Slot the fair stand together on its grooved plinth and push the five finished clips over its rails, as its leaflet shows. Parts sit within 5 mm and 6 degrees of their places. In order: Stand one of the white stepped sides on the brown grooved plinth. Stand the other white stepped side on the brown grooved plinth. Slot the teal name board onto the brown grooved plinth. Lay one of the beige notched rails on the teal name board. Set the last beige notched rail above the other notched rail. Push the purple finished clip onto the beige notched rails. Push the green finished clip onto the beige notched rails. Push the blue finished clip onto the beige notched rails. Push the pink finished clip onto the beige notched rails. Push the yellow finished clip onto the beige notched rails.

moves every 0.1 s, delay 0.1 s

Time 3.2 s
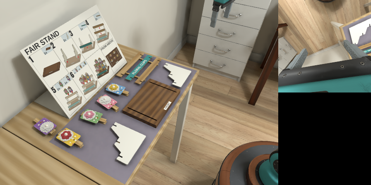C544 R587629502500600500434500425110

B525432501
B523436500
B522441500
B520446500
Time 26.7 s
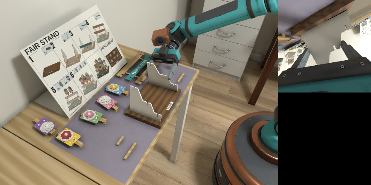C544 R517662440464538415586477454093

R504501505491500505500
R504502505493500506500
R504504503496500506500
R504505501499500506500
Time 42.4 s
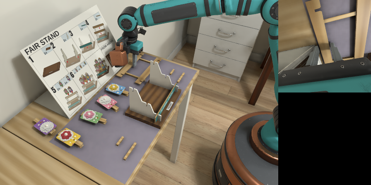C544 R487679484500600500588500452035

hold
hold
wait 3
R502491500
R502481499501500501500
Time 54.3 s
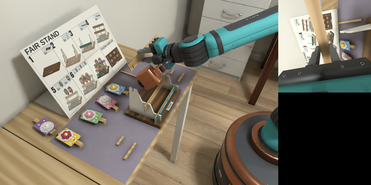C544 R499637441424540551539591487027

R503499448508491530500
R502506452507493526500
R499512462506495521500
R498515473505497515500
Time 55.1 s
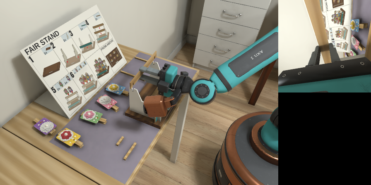C544 R499640421410500544500600500027

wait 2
R501500500
R502502500
R502504500499500500500
R502506500
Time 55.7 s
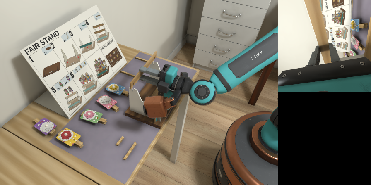C544 R499641421410500544500600501027

R502506500
R501507500
R501507500
R501507500
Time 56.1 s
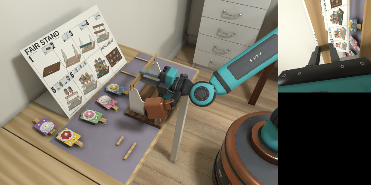C544 R499643421410500544500600500027

R501507500
R502507500
R501507500
R501507500
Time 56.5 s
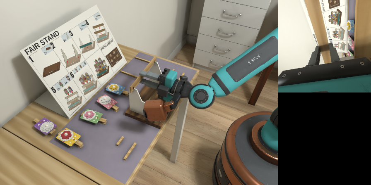C544 R499645421410500544500600500027

R501506500
R502506500
R502506500
R502506500
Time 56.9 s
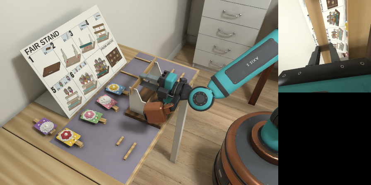C544 R499648421410500544500600500027

hold
R501502500
hold
hold
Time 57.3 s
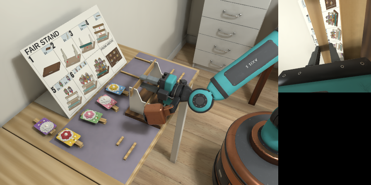C544 R499650421410500544500600500027

hold
R501498500500500500510
R501497500500500500505
hold
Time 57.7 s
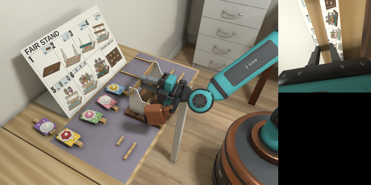C544 R499650421410500544500600500033

R503497500
R509496497
R515494492499500501500
R521491485497502500500
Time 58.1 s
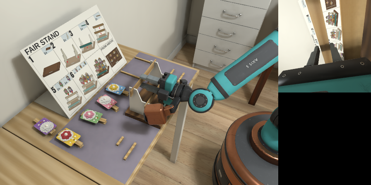C544 R500649421410500544500600500032

R522490478494504500500
R516490470490506500500
R506492462487507500500
R491495454482510500500
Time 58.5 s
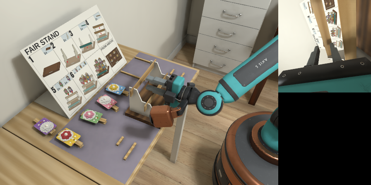C544 R506647414412503547500600493032

R476499448477513500500
R461504446471516499500
R450509449467519499503
R440513457463521499500
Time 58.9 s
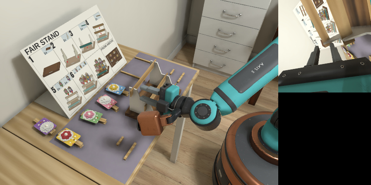C544 R498647400419516557498595470032

R433517466460523499500
R428520476458524500500
R425523483456525500500
R423524489456525500500
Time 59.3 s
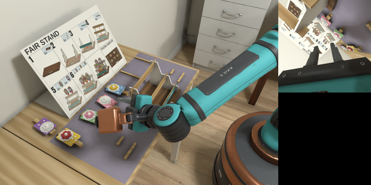C544 R478652389434542563487576436035

R422524491456525500500
R421522491457524501500
R421521489458524501500
R423520486461522501500
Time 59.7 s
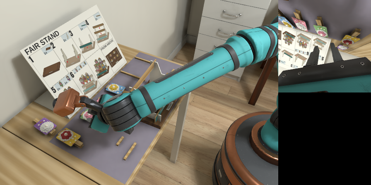C544 R455660386451569552467541415035

R427519484465519501500
R437518484472515501500
R448517486479512501500
R462517490485508501500
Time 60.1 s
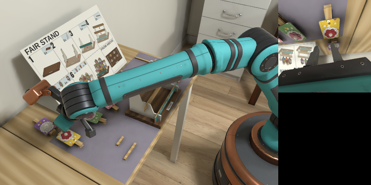C544 R435666382459584536451513414035

R474516494490505501500
R485512497494503501500
hold
hold
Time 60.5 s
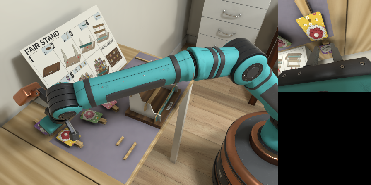C544 R424672379461588527444501417035

hold
R501498500500500500500
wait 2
R500504501
R498509502
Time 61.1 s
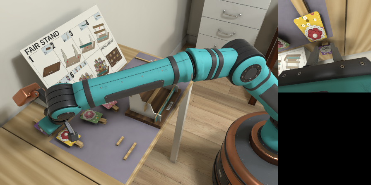C544 R424672379461588527444500417035

R497515503
R496516504
R497514504
R498511503
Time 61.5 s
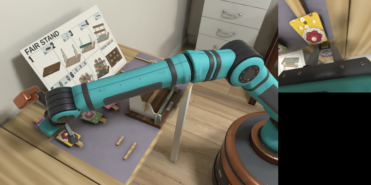C544 R423676380461588527444500417035

R499507502
R500504501
hold
hold
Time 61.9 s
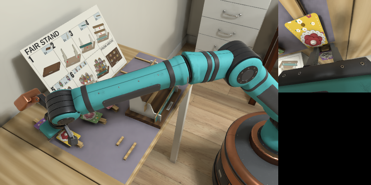C544 R422679380461588527444500417035

R501498500500500500465
R501498500
hold
hold
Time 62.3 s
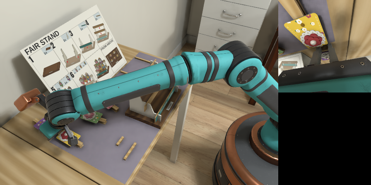C544 R422679380461588527444500417021

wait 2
R501490500
R502481501501498500500
R506468503504493499500
R513458508508486499500
R526450515514477497500
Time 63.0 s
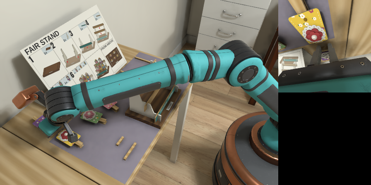C544 R422676381461588527445501416021

R538445522520468496500
R548445528526461494500
R554448531530456493500
R555453532534453491500
